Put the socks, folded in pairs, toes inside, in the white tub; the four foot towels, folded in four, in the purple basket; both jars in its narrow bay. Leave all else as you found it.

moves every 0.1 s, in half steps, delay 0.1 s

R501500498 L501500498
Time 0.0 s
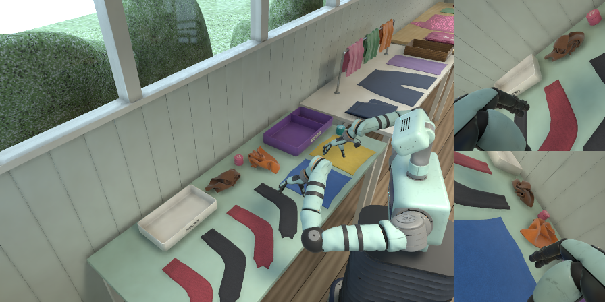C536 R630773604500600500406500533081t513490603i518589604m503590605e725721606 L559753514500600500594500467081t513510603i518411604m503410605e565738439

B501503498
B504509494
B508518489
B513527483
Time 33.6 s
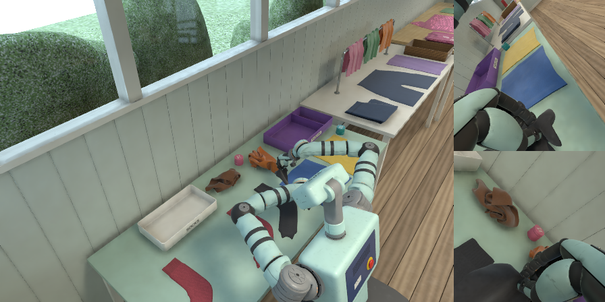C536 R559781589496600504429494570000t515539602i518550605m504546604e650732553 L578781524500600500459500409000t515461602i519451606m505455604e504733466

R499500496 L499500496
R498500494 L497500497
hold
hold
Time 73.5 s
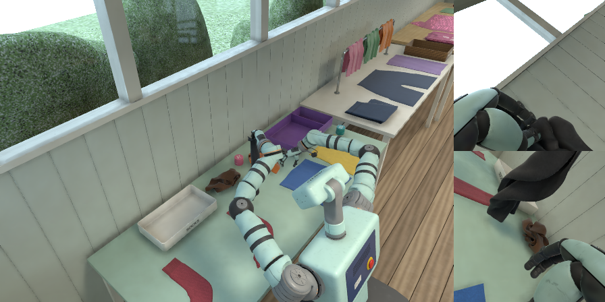C536 R569784600486599500401486497048t513509605i518571605m503569605e651736554 L524720571476571567524571434000t514460602i518449606m503452604e502723463

R486502485499484504500i500498500
Rt501516498i500490499m500494499
Rt500503500i500497500m500498500
Rt500498500i500501500m500501500
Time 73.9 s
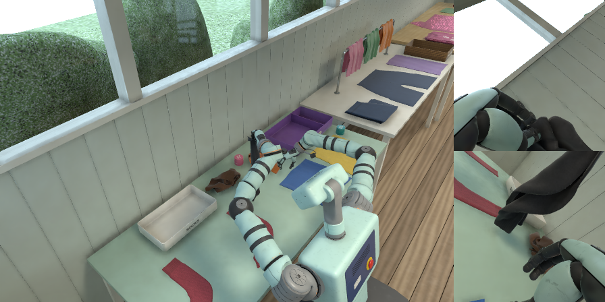C536 R566785597483598497403483485037t513515604i518565605m503565605e649739555 L523720571476571567524571434000t514460602i518449606m503452604e502723463

Ri500504500
hold
hold
hold
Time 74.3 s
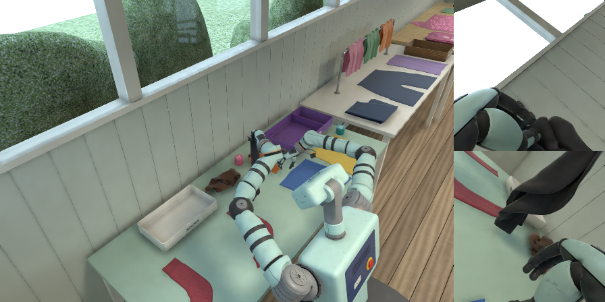C536 R566785597483598497403483485038t513514604i518565605m503565605e649739555 L523720571476571567524571434000t514460602i518449606m503452604e502723463

hold
hold
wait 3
R509498510 L511514493
R519496524 L522528488500502500500
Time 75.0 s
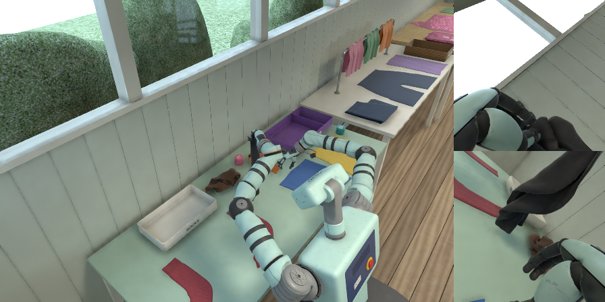C536 R566785597483599497403483485040t513513604i518565605m503566605e649739555 L523720571476571567524571434000t514460602i518449606m503452604e502723463

R520498528 L528532487498502501500e498508501
R514498523 L529534486498502499500
R513496519e493516504 L534534487498502499500
R512496515e495520503 L534536489498502499500
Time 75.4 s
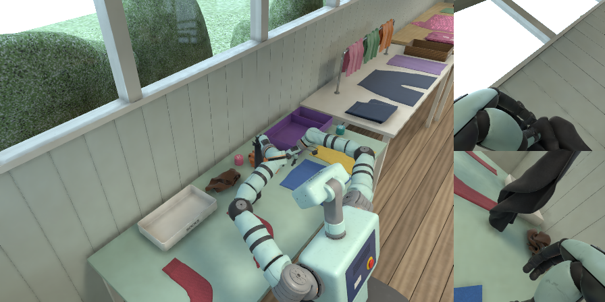C536 R570785603483598497403483485040t513513604i518565605m503566605e647740556 L529727569477571566524570433000t514460602i518449606m503452604e502725463

R510498516 L535536491498504499500
R512496515 L539536490498504501500
R511498512 L541540489498504501500
R507496511e494512502 L539540492498504499500
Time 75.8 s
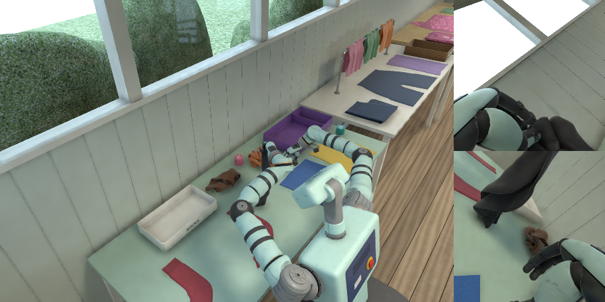C536 R572784607483598497403483485040t513513604i518565605m503566605e646743557 L537735567479573566522569431000t514460602i518449606m503452604e503729465

R506498509e493514504 L539540490498504499500
R508500506e495514503 L538538488498504499500
R505498505e496512501 L538538486496504499500
R505498503e496510501 L536540487496504499500
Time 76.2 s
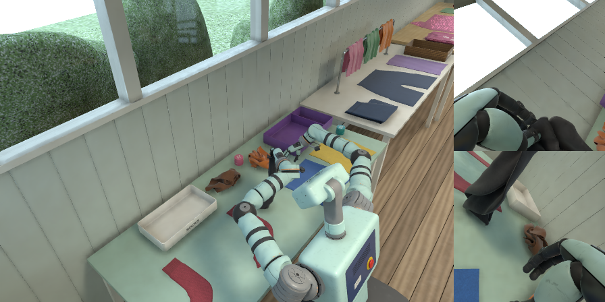C536 R574784610483598497403483485040t513513604i518565605m503566605e645746557 L546744565482574565521567429000t514460602i518449606m503452604e506734468

R505498503500502500500e498508501 L534540487496504499500
R505500503e500508500 L533540485493504498500e512510505
R504500501500502500500e500508500 L533542485491504498500e512512507
R504498501500504500500e503506497 L531538486491504498500
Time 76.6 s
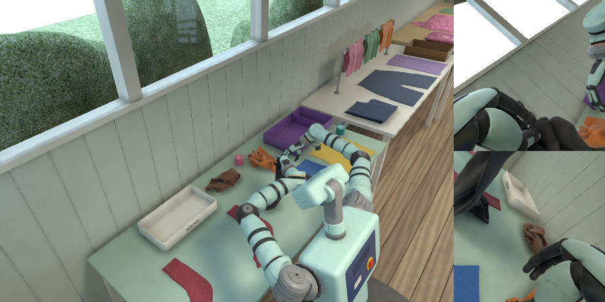C536 R575784611483598497402483486040t513513604i518565605m503566605e644748557 L554754563485577562519564426000t514460602i518449606m503452604e508738469

R502500499500504500500e500508500 L531540486491506498500
R502498499e498506501 L531538484491506498500
R501498498502502499500e502502499 L518524489493502498500
Re502504499
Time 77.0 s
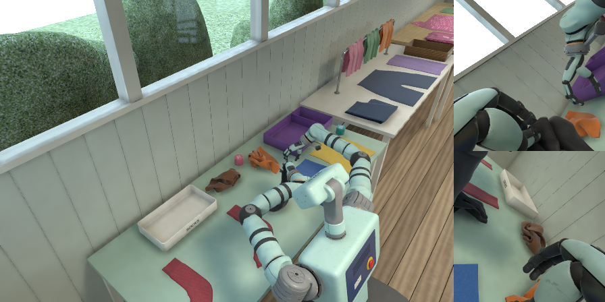C536 R576784612483598498402482489040t513513604i518565605m503566605e645749557 L561763560488581557517559421000t514460602i518449606m503452604e511741471

R499500498
L501498496
hold
hold
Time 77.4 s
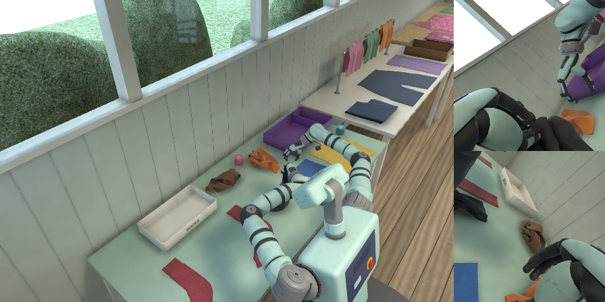C536 R576784612483599498402483489040t513513604i518565605m503566605e645749557 L562764560488582556517557420000t514460602i518449606m503452604e511742471

L499500498
hold
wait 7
R498498494 L498500494 B500499500
R496498493 L496500493 B500497500
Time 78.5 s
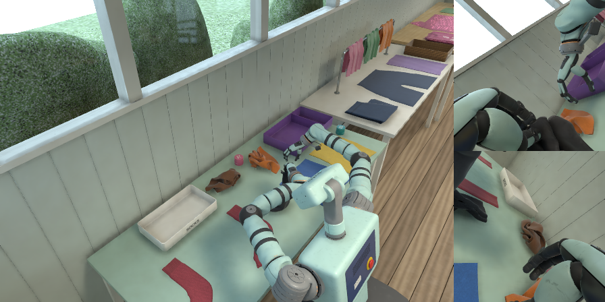C536 R576784612483599498402483489040t513513604i518565605m503566605e645749557 L562764560488582556517557420000t514460602i518449606m503452604e511742471

R496500491 L494500491 B500496500
R493500489 L493500489 B500494500
R490498486 L490498486 B499493500
R490500486 L488498487 B499492501
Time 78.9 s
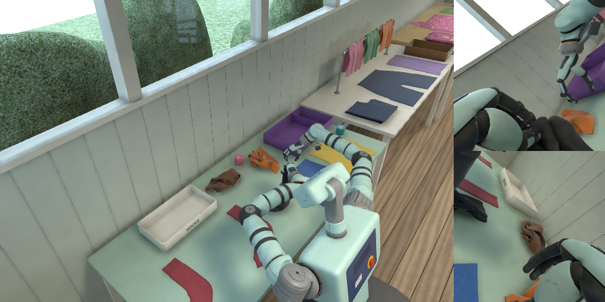C536 R575784612483599498402483489040t513513604i518565605m503566605e647749558 L562764559488582556517557420000t514460602i518449606m503452604e510742472

R489500482 L487500483 B500490501
R485500481 L485500481 B500489500
R483500482 L483500482 B499488500
R482498478 L482500480 B499487500
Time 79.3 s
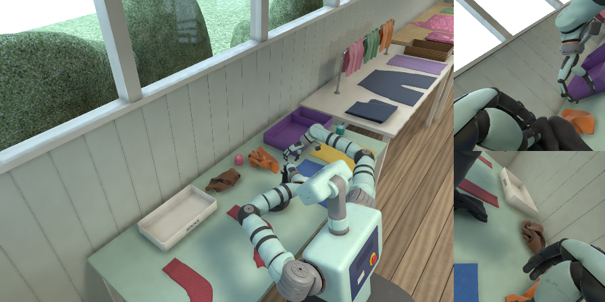C536 R575784612483599498402483489040t513513604i518565605m503566605e651749561 L561764559488582556518557420000t514460602i518449606m503452604e509742473

R481498476 L482500478 B499486500
R479500476 L481500476e476496486 B499485500
R479500476 L479500476e473494484 B500485501
R479498476 L479500476 B500485501
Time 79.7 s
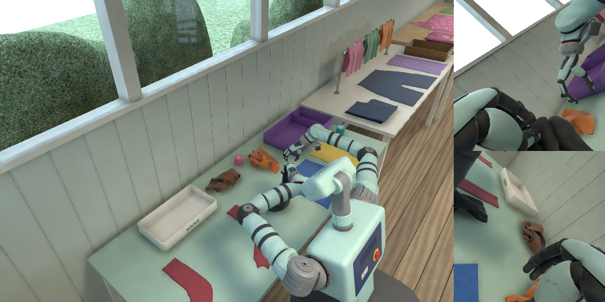C536 R575784611483599499402483489040t513513604i518565605m503566605e656748565 L562764559488582556517558420000t514460602i518449606m503452604e509743474

R477498475 L477500475 B499484500
R479498475 L476500473 B499484500
R481498474 L479500475 B499484501
R479500475 L479500475 B499484501
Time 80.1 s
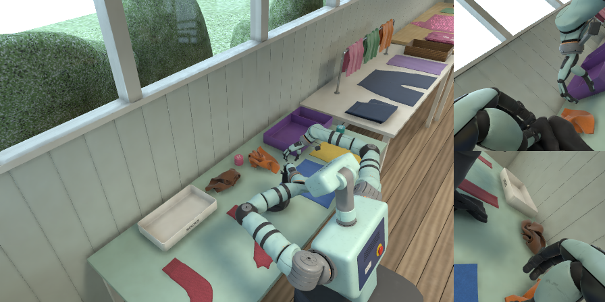C536 R575784611483599499402483489040t513513604i518565605m503566605e660748570 L562764559488582556518558420000t514460602i518449606m503452604e507743475

R479500475 L477500475 B499484500
R479498476e496494501 L479500476e476494479 B499485500
R482498478 L482500478500502500500 B499486500
R482498478 L482498478 B499486500
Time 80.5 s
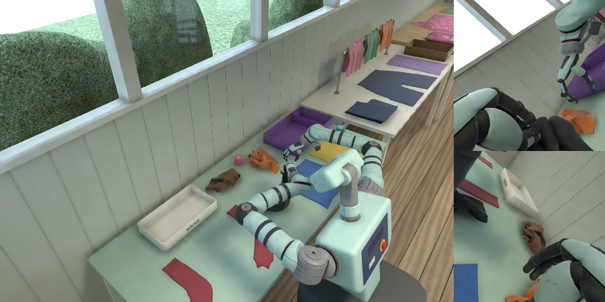C536 R575784611483599499402483489040t513513604i518565605m503566605e664747576 L562764559488582556518558420000t514460602i518449606m503452604e507743476

R482500478 L482500480 B500487501
R485500481 L485500481 B500488501
R485500483 L483500482 B499489500
R487498483 L487498483 B499490500
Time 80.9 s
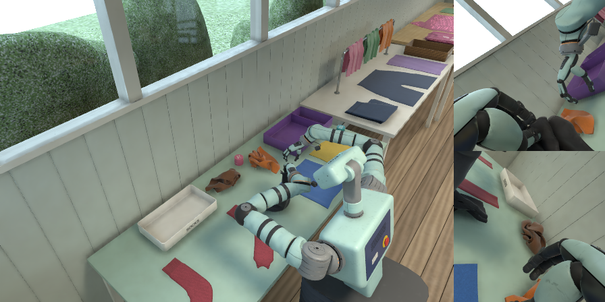C536 R575784612483599498402483489040t513513604i518565605m503566605e667747580 L561764559489582556517557420000t514460602i518449606m503452604e507743476

R490498484 L490498486 B500492500
R491500488 L491500488 B500493500
R491500490 L489502490 B500494500
R496498491 L496500491 B500496500
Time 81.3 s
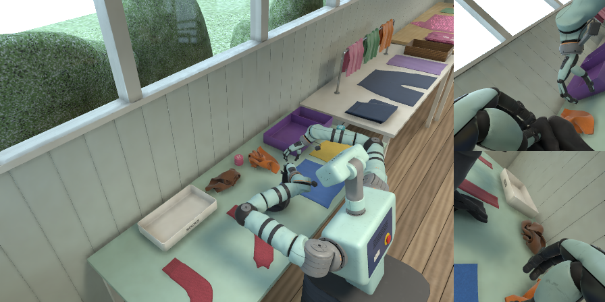C536 R575784612483599498402483489040t513513604i518565605m503566605e669747583 L561764559489582556517557420000t514460602i518449606m503452604e507744476

hold
R498500494 L498500494
R499500496 L497500497
hold
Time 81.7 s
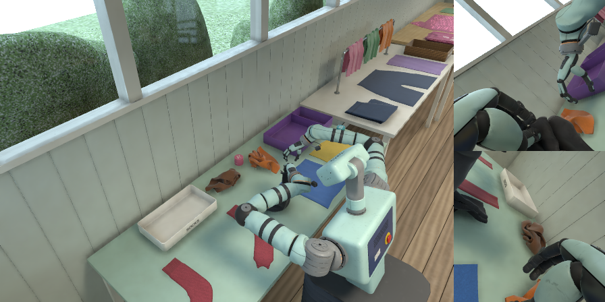C536 R575784611483599498402483489040t513513604i518565605m503566605e670747584 L561764559489582556517557420000t514460602i518449606m503452604e507744476

hold
hold
hold
hold
L504504491496514499500
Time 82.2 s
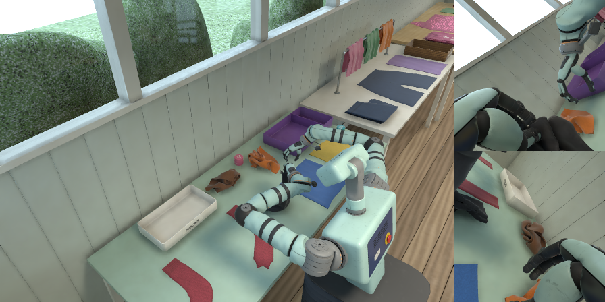C536 R575784611483599498402483489040t513513604i518565605m503566605e670748584 L561764559489582556517557420000t514460602i518449606m503452604e507744476

L508510483494528500500
L509510479492530500500
L509512481489530499500
L512512482489532499500
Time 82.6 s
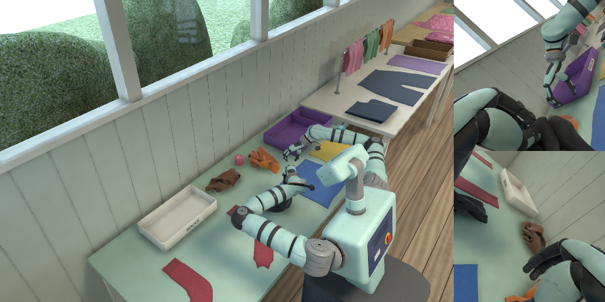C536 R575784611483599498402483489040t513513604i518565605m503566605e670748584 L563766556499585553502553415000t514460602i518449606m503453604e503743471

L512514482490532501500e485484475
L512514484490532501500e489480480
L513514486490530501500e492480486
L513516486490530503500
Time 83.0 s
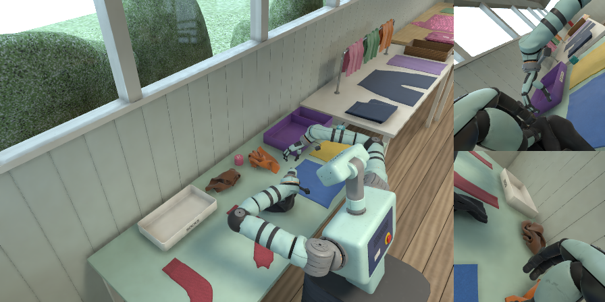C536 R575784611483599498402483489040t513513604i518565605m503566605e670747584 L566769553510589545481546413000t514460602i518449606m503453604e500740466

L513516486488530503500
L515516488488530503500
L520518489489532505500
L523520492487532505500
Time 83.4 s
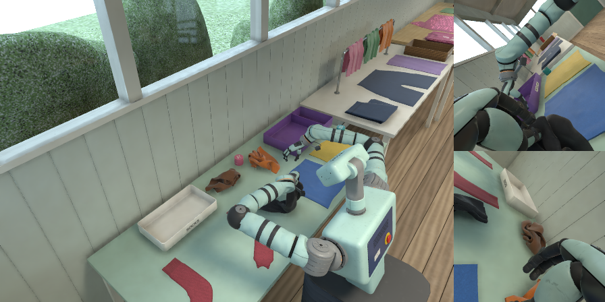C536 R575784611483599498402483489040t513513604i518565605m503566605e670748584 L569773550516592536462539416000t515460602i518449606m503454604e500734465

L524520496487530507500
L525522500488530509500
L527522501488528509500
L528522503490526509500
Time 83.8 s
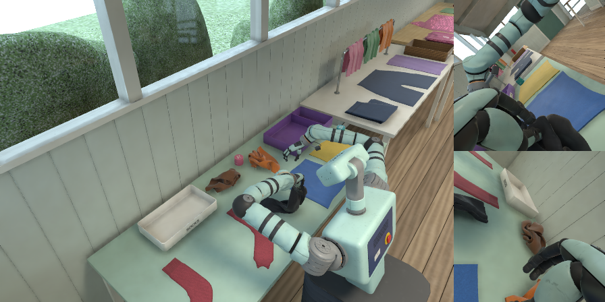C536 R575784611483599498402483489040t513513604i518565605m503566605e670748584 L575778550518596521439527426000t515461602i518449606m503454604e505725469

L527524501492524508500
L527524501492520508500
L528522503492516508500
L526524506494514508500
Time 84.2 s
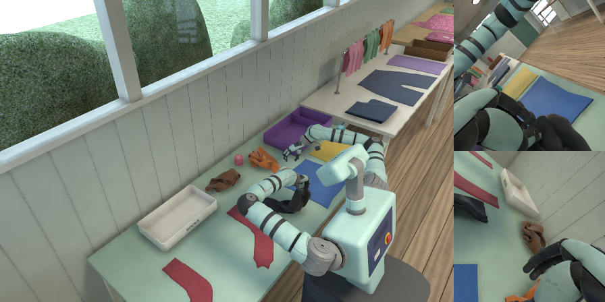C536 R575784611483599498402483489040t513513604i518565605m503566605e670748584 L581783551514598511426518435000t515461602i518449606m503454603e509731477

L527524507496514507500
L527524509496512507500
L526526512496510507500
L526526512496508507500
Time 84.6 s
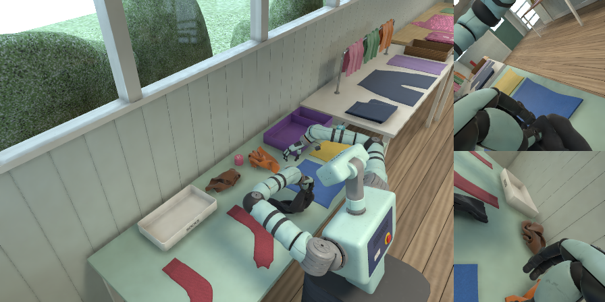C536 R575784611483599498402483489040t513513604i518565605m503566605e670747584 L587789553509599505419511442000t515461602i518449606m503455603e515736483

L524522512497506505500
L514514507499502502500
L506504500501500502500m501510495
L501500498
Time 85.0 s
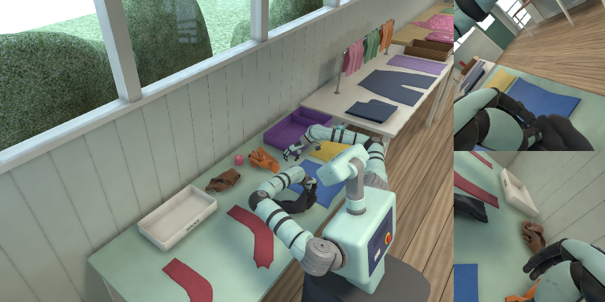C536 R575784611483599498402483489040t513513604i518565605m503566605e670748584 L591793555506600503417507445000t515461602i518449606m503455603e521739488

hold
Li498530484
Lt504468477
hold
L499496496i498530483m503509495
L492478492e492482492
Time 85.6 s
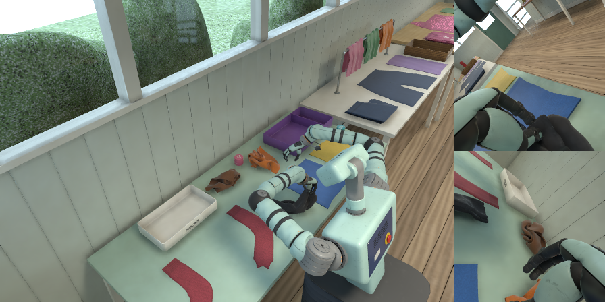C536 R575784611483599498402483489040t513513604i518565605m503566605e670748584 L591793555506600503417507445000t515461602i518449606m501456603e521739488

L484462488501500498500e484474486
L481458484m500510494
L480458480
L480460478501500498500
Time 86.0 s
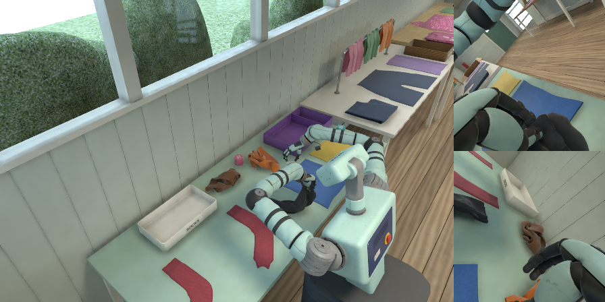C536 R575784611483599498402483489040t513513604i518565605m503566605e670748584 L588785553507600504417508445000t517461602i519449606m505455604e518734485

L479462476
L476466473
L478468471499500498500
L477470469501500498500
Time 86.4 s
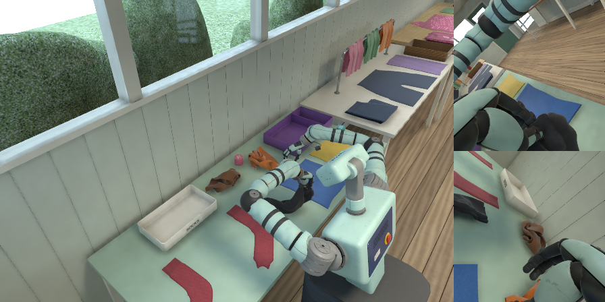C536 R575784611483599498402483489040t513513604i518565605m503566605e670748584 L583777548509600505417510445000t517461602i519449606m506455604e513730480

L472472466501500498500
L471472460
L470472456501502498500
L469474454e471488454
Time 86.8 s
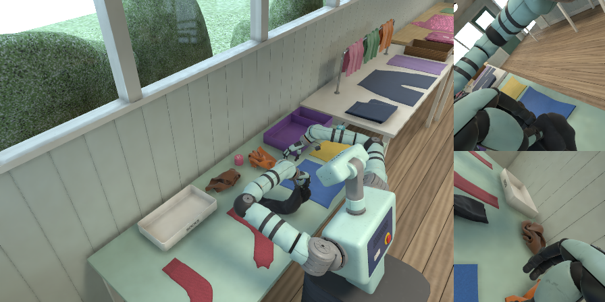C536 R575784611483599498402483489040t513513604i518565605m503566605e670748584 L577770540510599506417512445000t517461602i519449606m506455604e506727472

L469478452499500498500e473488451
L471484452499500498500e473496451
L473492453e476502455
L474498457e479504458
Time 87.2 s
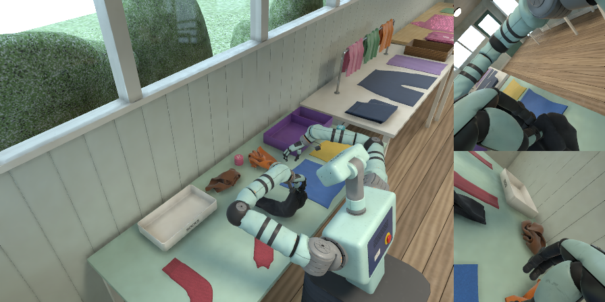C536 R575784611483599498402483488040t513513604i518565605m503566605e670748584 L570766530512599508417514445000t517461602i519449606m506455604e500725460

L477500460e481504459
L481504459e484504461
L483506459e486504462
L484510461e486506462
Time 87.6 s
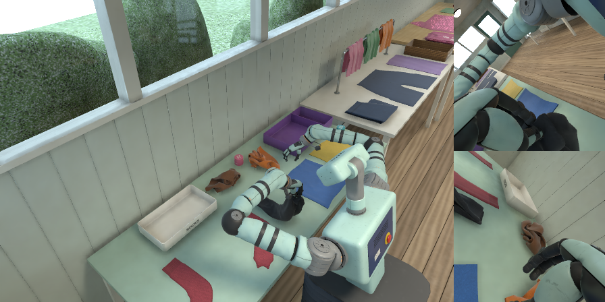C536 R575784611483599498402483488040t513513604i518565605m503566605e670747584 L565766521512599507417514445000t517461602i519449606m506455604e496725451

L485512465
L492508477
hold
hold
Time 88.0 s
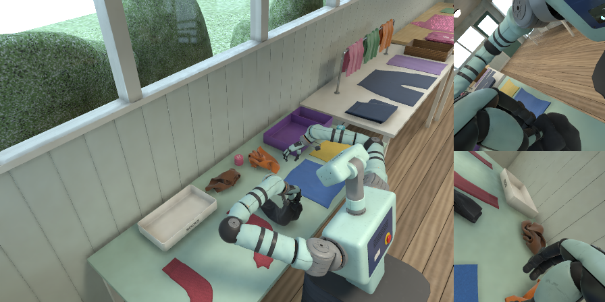C536 R575784611483599498402483489040t513513604i518565605m503566605e670748584 L562768515512599507417514446000t517461602i519449606m506455604e493726443

hold
hold
hold
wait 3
L510516508
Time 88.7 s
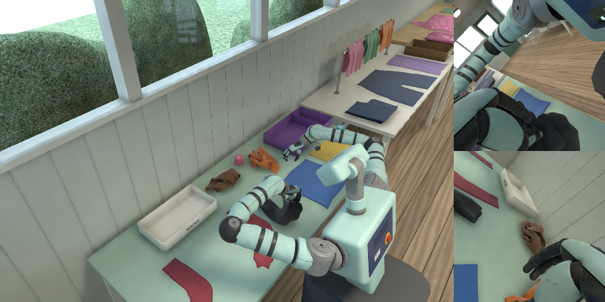C536 R575784611483599498402483489040t513513604i518565605m503566605e670747584 L562768515512599507417514446000t517461602i519449606m506455604e493726444

L522532519499500502500
L526536522499502502500
L526534522499502502500
L524532521
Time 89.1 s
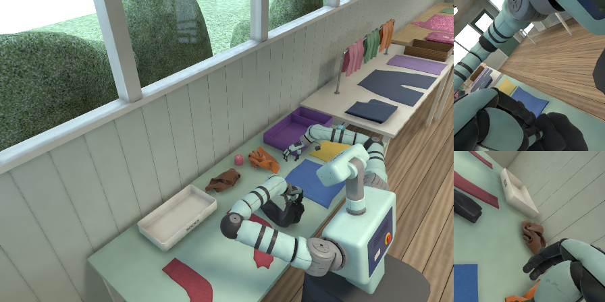C536 R575784611483599498402483489040t513513604i518565605m503566605e670747584 L566773519511599506417512446000t517461602i519449606m506455604e494728450

L524530521501502502500
L524530521499502504500
L525530518499504504500
L525528518501504502500
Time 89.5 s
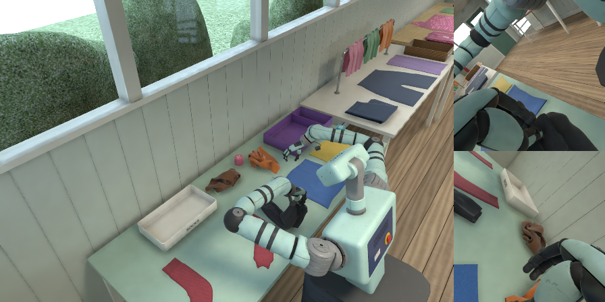C536 R575784611483599498402483489040t513513604i518565605m503566605e670747584 L571780524509600504416510447000t517461602i519449606m506455604e498731459

L523528517501504502500
L523526517499504502500e519508534
L523526517499504502500e521506534
L525526518499506504500
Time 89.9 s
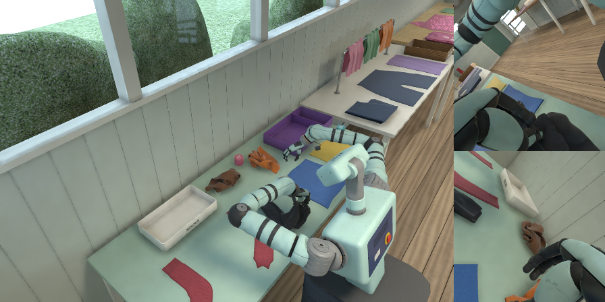C536 R575784611483599498402483489040t513513604i518565605m503566605e670748584 L576786528507600503414508449000t517461602i519449606m506455604e502734467

L525528518499506504500
L525528518499504504500
L525528518499504504500
L527530518500504506500
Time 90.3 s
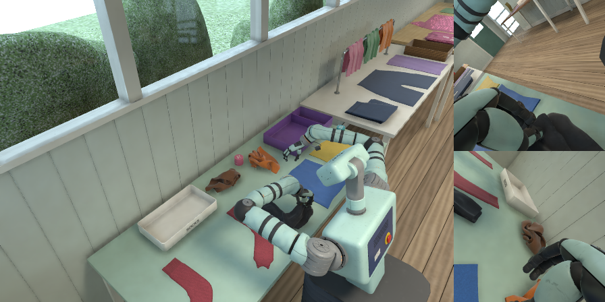C536 R575784611483599498402483489040t513513604i518565605m503566605e670747584 L582793533504600501412504453000t517461602i519449606m506455603e507736475

L527528518498504507500
L515516511
L504506501
hold
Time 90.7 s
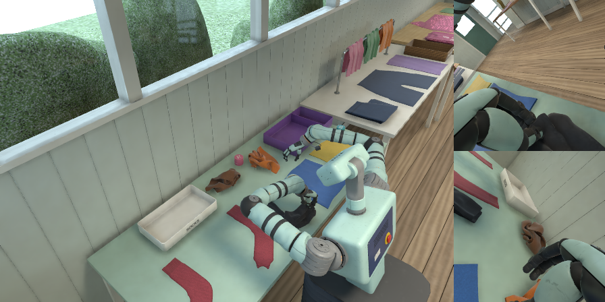C536 R575784611483599498402483489040t513513604i518565605m503566605e670747584 L587798537500600499410500456000t517461602i519449606m506456603e513739481

hold
hold
hold
hold
L486492493500502500500
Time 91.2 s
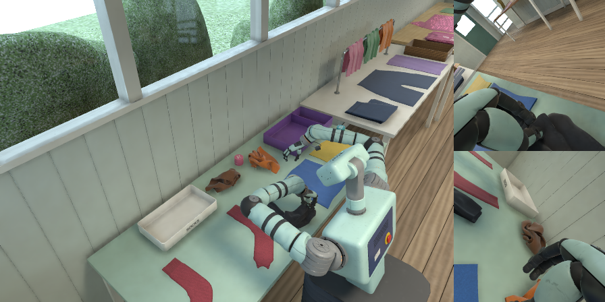C536 R575784611483599498402483489040t513513604i518565605m503566605e670747584 L587799537500600499410500456000t517461602i519449606m506456603e513739481

L470484487500504500500
L465486486500504500500
L467490486500504500500
L468492488500506500500
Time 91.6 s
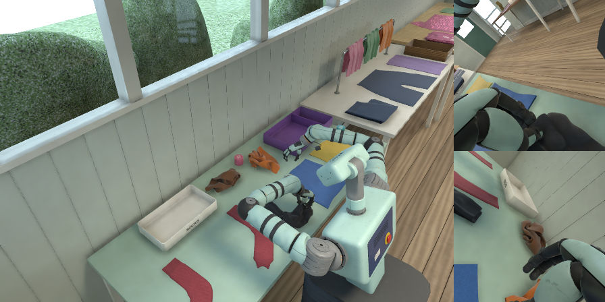C536 R575784611483599498402483489040t513513604i518565605m503566605e670747584 L581796536500600499410500457000t517461602i519449606m506456603e509739478

L466496490500506500500
L467500492500504500500
L467502492500504500500
L469506492500506500500
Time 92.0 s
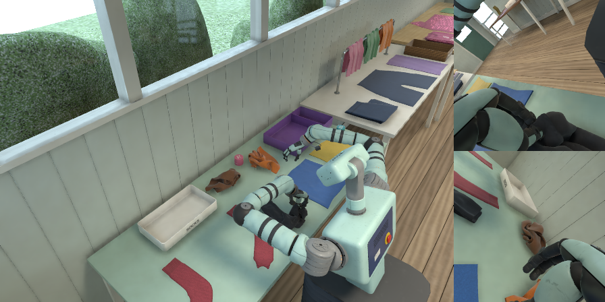C536 R575784611483599498402483489040t513513604i518565605m503566605e670747584 L574795534501600499408500461000t517461602i519449606m506456603e505740473

L467510494501508502500
L467514494501506502500
L469514494500506500500
L472514495498506501500
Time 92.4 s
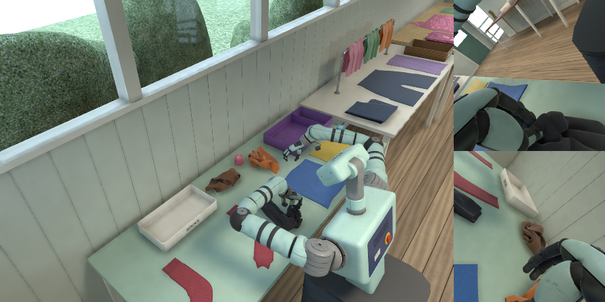C536 R575784611483599498402483489040t513513604i518565605m503566605e670747584 L566797533500600500406500465000t517461602i519449606m506456603e502744469

L474516494498504501500
L476516494500504500500
L476518496501504502500
L478520495501504502500
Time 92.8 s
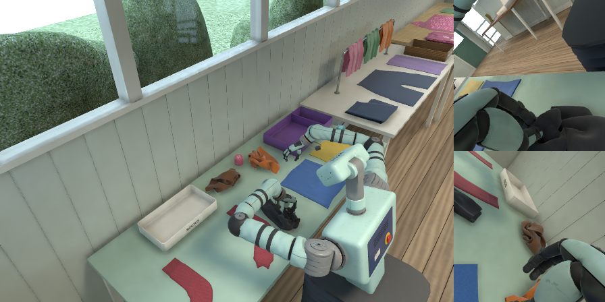C536 R575784611483599498402483489040t513513604i518565605m503566605e670747584 L560801532500600499405500469000t517461602i519449606m506456603e500747466

L480522495e496512493
L482524496500502500500e497512495
L485524498e499514496
L491516498500502500500
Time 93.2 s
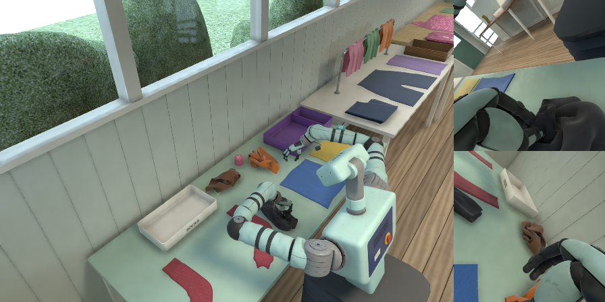C536 R575784611483599498402483489040t513513604i518565605m503566605e670748584 L556805531500600499404500471000t518461602i519449606m506456603e499750465

hold
hold
hold
hold
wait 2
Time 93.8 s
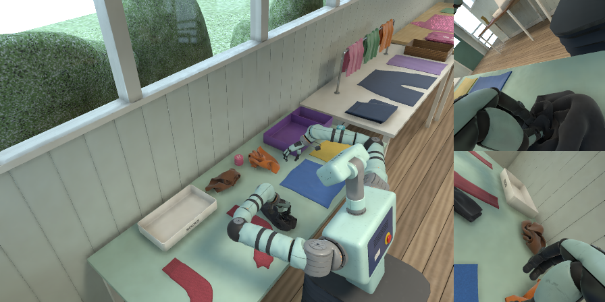C536 R575784611483599498402483489040t513513604i518565605m503566605e670747584 L555807531500600499404500472000t518461602i519449606m506456603e499752464

L508472498500498500500
L514446498500496500500
L520444499
L523452500502496499500
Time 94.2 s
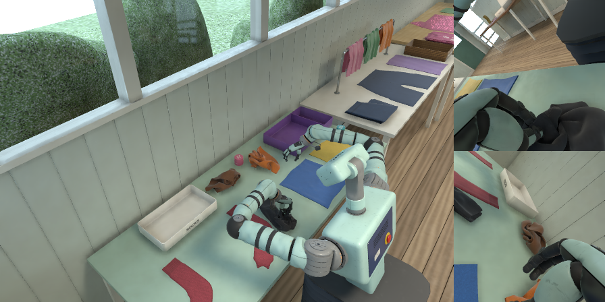C536 R575784611483599498402483488040t513513604i518565605m503566605e670747584 L557800532500600499405500470000t518461602i519449606m506456603e499748464

L523460502500496500500
L525468502500496500500
L530478503500494500500
L532488502
